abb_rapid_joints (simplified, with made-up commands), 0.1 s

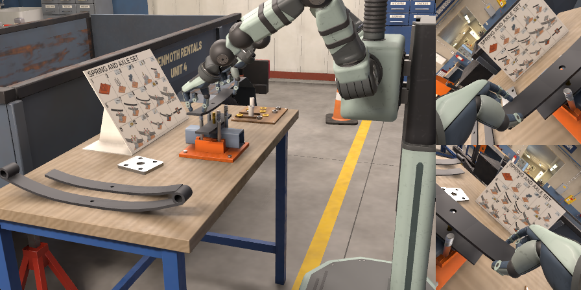R joints 134 3 66 100 57 0 14, 504 56 968, 1 19 -98, 100 -2 1, 25, tips 14 14 105, 14 65 105, 5 38 53, -9 36 47. L joints 167 28 -6 115 6 -13 -22, 506 304 977, 1 -15 -99, -100 1 -1, 18, tips 13 -19 104, 15 -60 106, 5 -38 53, -8 -36 47. Torso joints 634. Base. Camera -79 1645 1388, 34 -88 -34, -93 -35 -3
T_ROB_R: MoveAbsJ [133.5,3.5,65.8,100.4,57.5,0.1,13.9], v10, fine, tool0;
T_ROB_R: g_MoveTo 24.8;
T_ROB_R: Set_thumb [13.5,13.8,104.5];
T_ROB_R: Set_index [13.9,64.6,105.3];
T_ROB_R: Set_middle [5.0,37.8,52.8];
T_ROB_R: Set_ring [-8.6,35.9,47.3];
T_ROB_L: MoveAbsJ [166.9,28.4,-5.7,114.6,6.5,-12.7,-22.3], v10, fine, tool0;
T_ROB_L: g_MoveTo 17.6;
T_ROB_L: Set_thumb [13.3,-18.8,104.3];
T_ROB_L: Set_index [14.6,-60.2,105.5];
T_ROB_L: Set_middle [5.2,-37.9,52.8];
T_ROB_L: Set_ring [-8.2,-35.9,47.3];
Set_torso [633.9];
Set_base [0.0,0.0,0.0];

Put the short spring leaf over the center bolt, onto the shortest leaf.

T_ROB_R: MoveAbsJ [133.2,3.9,65.7,100.8,57.2,0.1,13.9], v20, fine, tool0;
T_ROB_R: g_MoveTo 9.7;
T_ROB_R: Set_thumb [16.9,40.8,97.5];
T_ROB_R: Set_index [16.0,39.0,98.3];
T_ROB_R: Set_middle [5.0,37.8,52.7];
T_ROB_R: Set_ring [-8.6,36.0,47.2];
T_ROB_L: MoveAbsJ [166.4,28.0,-5.5,114.8,6.6,-12.5,-22.0], v20, fine, tool0;
T_ROB_L: g_MoveTo 2.6;
T_ROB_L: Set_thumb [14.9,-42.3,97.2];
T_ROB_L: Set_index [16.4,-36.0,97.1];
T_ROB_L: Set_middle [5.2,-37.9,52.7];
T_ROB_L: Set_ring [-8.2,-35.2,47.9];
